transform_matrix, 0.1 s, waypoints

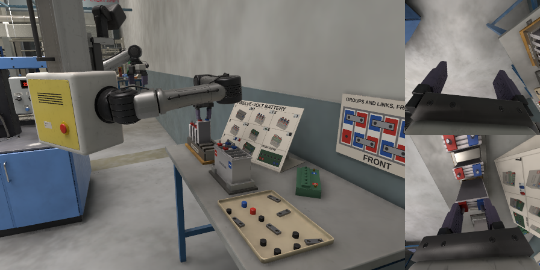R 538 -223 206, 0 0 -100, 78 -63 0, 45. L 548 232 368, 0 0 -100, 0 -100 0, 94. Base. Camera -564 -929 477, 81 52 -27, 54 -84 -3
right matrix: 0.630 0.777 -0.004 0.538 0.777 -0.630 -0.004 -0.223 -0.005 -0.001 -1.000 0.206; gripper: 0.045
left matrix: 1.000 0.000 0.000 0.548 0.000 -1.000 0.000 0.232 0.000 0.000 -1.000 0.368; gripper: 0.094
base: 0.000 0.000 0.000

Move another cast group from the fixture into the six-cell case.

right matrix: 0.630 0.777 0.005 0.524 0.777 -0.630 -0.003 -0.242 0.001 0.006 -1.000 0.288; gripper: 0.036
base: 0.000 0.000 0.001
